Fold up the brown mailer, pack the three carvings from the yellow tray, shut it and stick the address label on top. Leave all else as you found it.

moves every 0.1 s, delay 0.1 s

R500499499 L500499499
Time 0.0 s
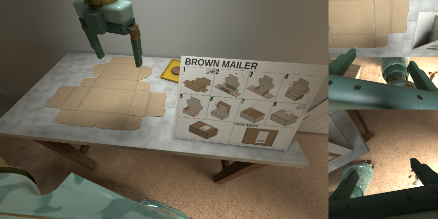C553 R649565273500600500594500467110e579526278 L471554326500600499594500467110e403517307 E520553

R500496499 L500496499e499492497
R499489499e502500497 L499489498e499481493
R499480498501500500500e503497495 L499480497e499471490
R500475498e504490493 L500475498501500500500e500467489
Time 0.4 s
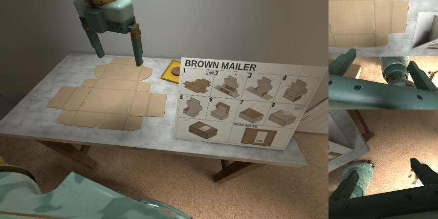C553 R649564274500600500594500467110e580528278 L471553327500600499594500467110e403516307 E520553

R500477498e503488493 L500477499e501471491
R500482500e502490493 L500481500e501476493
R500483501e502490493 L500483501e501476494
R500485500e502491493 L500485501e501476494
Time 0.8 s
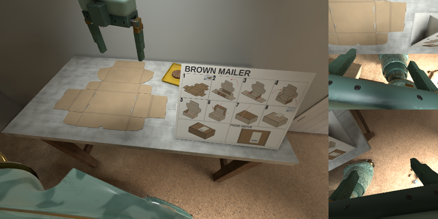C553 R650563277500600500594500467110e582532279 L473551331500600500594500467110e405511307 E520553

R500492500500500500500e502497495 L500491500499500500500e501482496
Re502502497 L500498500e500492498
R500501501
hold
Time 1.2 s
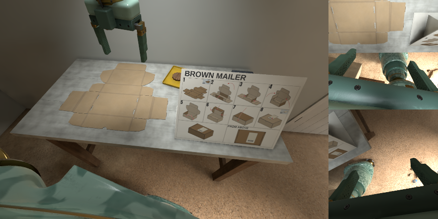C553 R651566280500600500594500467110e584536279 L474555334500600499594500467110e406509308 E520553

R500498499500500500500
hold
hold
R500499499500501499500
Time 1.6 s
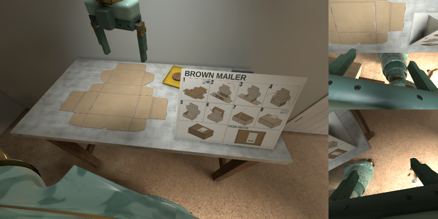C553 R651566280500600500594500467110e584536279 L474554333500600499594500467110e406509308 E520553

R500497499500503498500
R501495498500506498500
R501493498500508497500
R502492497500509496500
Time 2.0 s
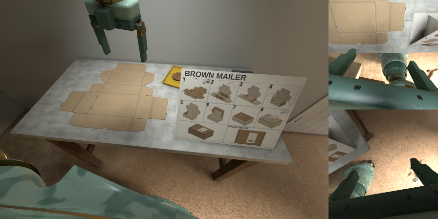C553 R652564280503600500592497461110e584537279 L474554333500600499594500467110e406509307 E520553

R502490497500511494500
R501488497500513493500
R500486498501515492500
R500484499502517492500e495504502
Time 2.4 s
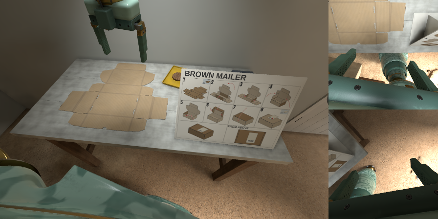C553 R652560279512599499583489445110e583539279 L474554333500600499594500467110e406509307 E520553

R500482499503518491500e495504502
R499479500504519489500e494506502
R497478501505521488500e494509501
R495477503507521487500e493510501
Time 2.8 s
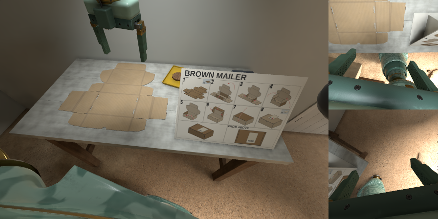C553 R652551279527596498561482423110e580541280 L474554333500600499594500467110e406509307 E520553

R493475506509521486500
R489473508511522485500
R486472509513522485500e491512501
R483471511516521485500e490512501
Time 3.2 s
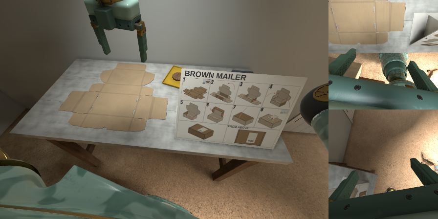C553 R648540282547588500528485405110e577547281 L474554333500600499594500467110e406509307 E520553

R478471515519519484500e489513501
R473472518522517484500e488515500
R468472519524516485500e489517499
R463474521527514486500e488517499
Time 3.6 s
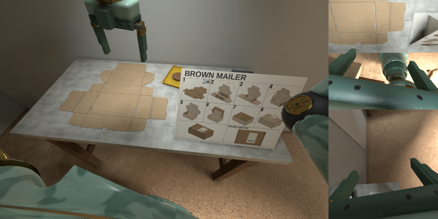C553 R637527289568573509500512401110e573552281 L474554333500600499594500467110e406509307 E520553

R457476523530510487500e486518499
R451478525532506488500e485518497
R448480523531502489500e488519495
R455481519521494484500e502520493
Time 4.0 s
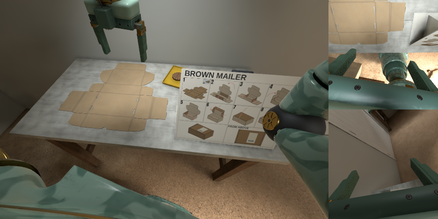C553 R617517299582550527493556417110e567560280 L474554333500600499594500467110e406509307 E520553

R478481513496486473500e527520489
R504483506471484464500
R519484502456488460500
R521486502450491457500
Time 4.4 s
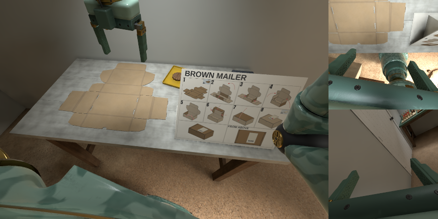C553 R610510304590519540532536412110e576568275 L474554333500600499594500467110e406509307 E520553

R517489504447493457500
R514495506444495457500e554502466
R513501508442497457500e553498461
R513509510440498457500e551494455
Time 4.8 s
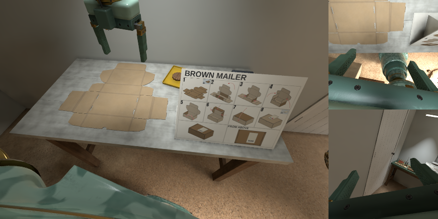C553 R617507307589493545532439427110e601570263 L474554333500600499594500467110e406509307 E520553

R511516512439498456500e547491451
R502520517441495455500
R483518525450488457500
R460512532465478463500e512499480
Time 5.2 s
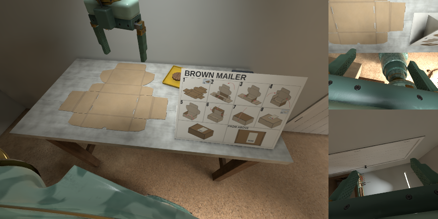C553 R619514314576483563474403505110e620567244 L474554333500600499594500467110e406509307 E520553

R442506533477471468500e503504490
R433502526485469469500e501505493
R434498516490472463500e502504492
R447492504494481452500e505502487
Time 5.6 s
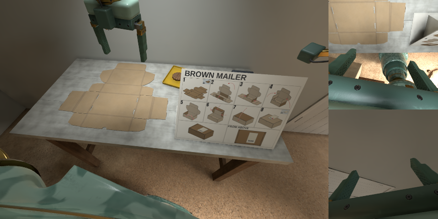C553 R594517326534480592426434513110e623567238 L474554333500600499594500467110e406509307 E520553

R468484495499493442500e508498483
R486480489504504438500e510496480
R495480488508511439500e510495481
R497481488510515440500e509494482
